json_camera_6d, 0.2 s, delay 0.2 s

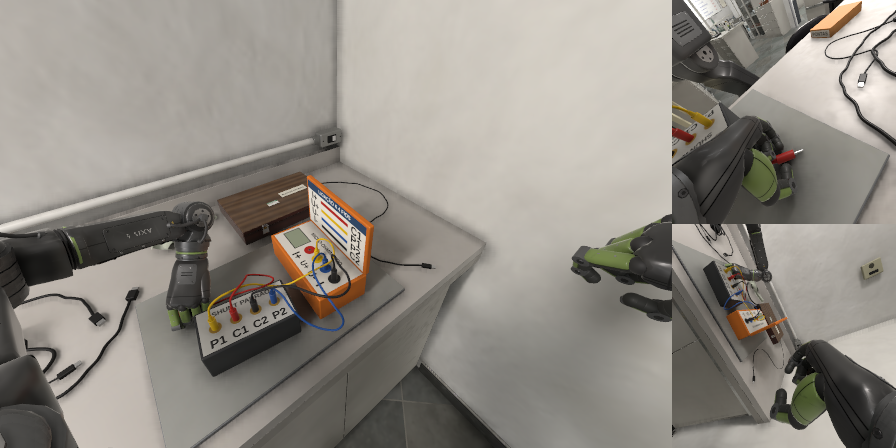R 307 74 306, 4 37 93, -79 -55 26, 14, tips 17 27 106, 17 68 108, 6 44 74, -10 40 66, -21 39 60. L -332 203 590, -20 78 59, -20 -62 76, 12, tips 17 -28 106, 17 -66 107, 6 -43 74, -10 -40 66, -22 -39 59. Base. Camera 1440, 0 -78 -63
{"right": {"position": [0.307, 0.074, 0.306], "rotation": [-0.608, 0.745, -0.273, -0.793, -0.553, 0.256], "gripper": 0.014, "thumb": [0.017, 0.027, 0.106], "index": [0.017, 0.068, 0.108], "middle": [0.006, 0.044, 0.074], "ring": [-0.010, 0.040, 0.066], "little": [-0.021, 0.039, 0.060]}, "left": {"position": [-0.332, 0.203, 0.590], "rotation": [-0.960, -0.032, -0.277, -0.198, -0.619, 0.760], "gripper": 0.012, "thumb": [0.017, -0.028, 0.106], "index": [0.017, -0.066, 0.107], "middle": [0.006, -0.043, 0.074], "ring": [-0.010, -0.040, 0.066], "little": [-0.022, -0.039, 0.059]}, "base": [0.000, 0.000, 0.000]}

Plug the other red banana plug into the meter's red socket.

{"right": {"position": [0.307, 0.074, 0.306], "rotation": [-0.608, 0.745, -0.273, -0.793, -0.553, 0.256], "gripper": 0.014, "thumb": [0.017, 0.026, 0.107], "index": [0.017, 0.067, 0.107], "middle": [0.006, 0.044, 0.073], "ring": [-0.010, 0.040, 0.065], "little": [-0.021, 0.039, 0.060]}, "left": {"position": [-0.330, 0.211, 0.592], "rotation": [-0.961, -0.032, -0.276, -0.198, -0.619, 0.760], "gripper": 0.012, "thumb": [0.017, -0.028, 0.106], "index": [0.017, -0.066, 0.107], "middle": [0.006, -0.043, 0.074], "ring": [-0.010, -0.040, 0.066], "little": [-0.021, -0.039, 0.059]}, "base": [0.000, 0.000, 0.000]}
